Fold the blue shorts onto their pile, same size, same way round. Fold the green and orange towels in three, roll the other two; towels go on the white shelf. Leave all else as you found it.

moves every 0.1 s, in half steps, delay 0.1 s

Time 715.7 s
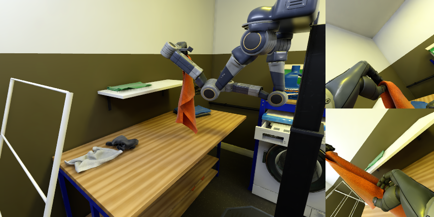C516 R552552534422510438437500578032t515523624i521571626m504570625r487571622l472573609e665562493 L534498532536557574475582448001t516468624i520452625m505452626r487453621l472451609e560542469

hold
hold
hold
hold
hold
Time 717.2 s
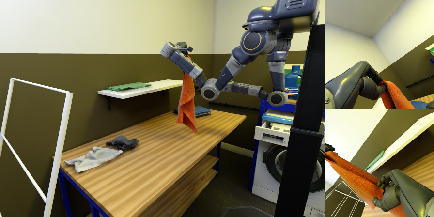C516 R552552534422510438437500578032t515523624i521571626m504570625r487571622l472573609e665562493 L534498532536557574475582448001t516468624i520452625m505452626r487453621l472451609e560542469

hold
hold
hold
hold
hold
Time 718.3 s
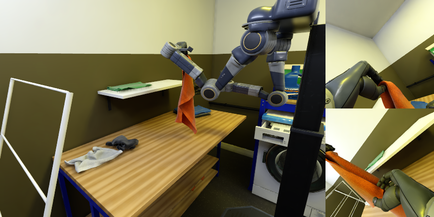C516 R552552534422510438437500578032t515523624i521571626m504570625r487571622l472573609e665562493 L534498532536557574475582448001t516468624i520452625m505452626r487453621l472451609e560542469

hold
hold
hold
hold
hold
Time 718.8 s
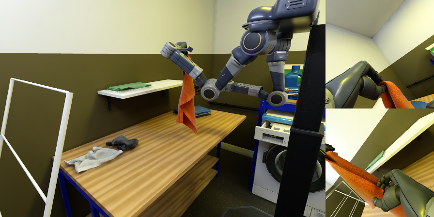C516 R552552534422510438437500578032t515523624i521571626m504570625r487571622l472573609e665562493 L534498532536557574475582448001t516468624i520452625m505452626r487453621l472451609e560542469

hold
hold
hold
hold
hold
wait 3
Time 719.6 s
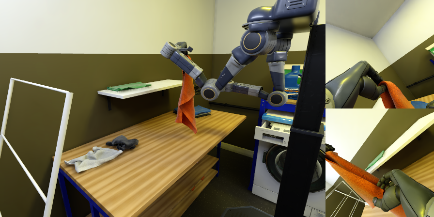C516 R552552534422510438437500578032t515523624i521571626m504570625r487571622l472573609e665562493 L534498532536557574475582448001t516468624i520452625m505452626r487453621l472451609e560542469

hold
hold
R508500504
R513500510
R517498517
R520498520
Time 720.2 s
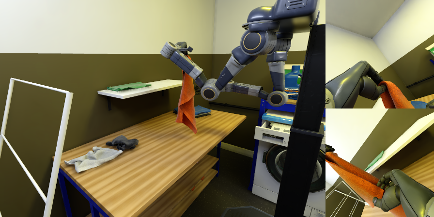C516 R554552536422510438437500578032t515523624i521571626m504570625r487571622l472573609e664562493 L534498532536557574475582448001t516468624i520452625m505452626r487453621l472451609e560542469

R519498523
R518500524
R511500522
R504498522
R500500520
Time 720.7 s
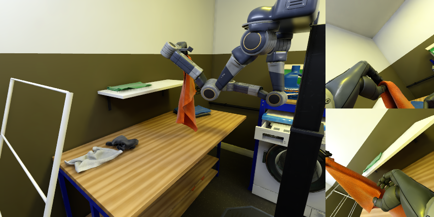C516 R558552542423510438437500578032t515523624i521571626m504570625r487571622l472573609e664563496 L534498532536557574475582448001t516468624i520452625m505452626r487453621l472451609e560542469

R498500514
R498500507
hold
hold
hold
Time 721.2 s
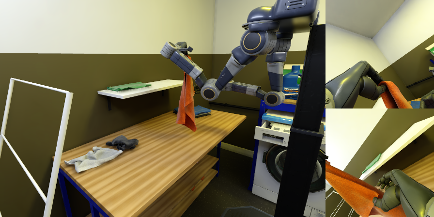C516 R557553546422510438437500578032t515523624i521571626m504570625r487571622l472573609e664563499 L534498532536557574475582448001t516468624i520452625m505452626r487453621l472451609e560542469

hold
hold
hold
hold
hold
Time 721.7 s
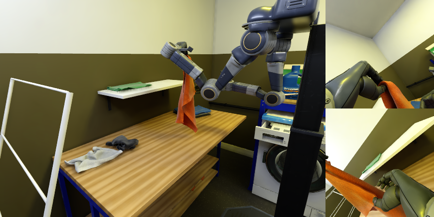C516 R557553545422510438437500578032t515523624i521571626m504570625r487571622l472573609e664563499 L534498532536557574475582448001t516468624i520452625m505452626r487453621l472451609e560542469

hold
hold
hold
hold
hold
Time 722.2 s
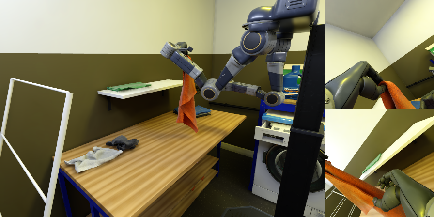C516 R557553545422510438437500578032t515523624i521571626m504570625r487571622l472573609e664563499 L534498532536557574475582448001t516468624i520452625m505452626r487453621l472451609e560542469

hold
hold
hold
hold
hold
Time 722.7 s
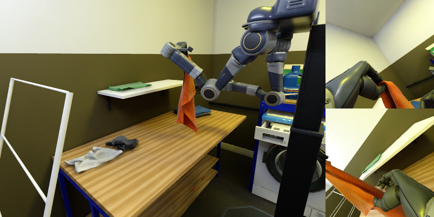C516 R557553545422510438437500578032t515523624i521571626m504570625r487571622l472573609e664563499 L534498532536557574475582448001t516468624i520452625m505452626r487453621l472451609e560542469

hold
hold
hold
hold
hold
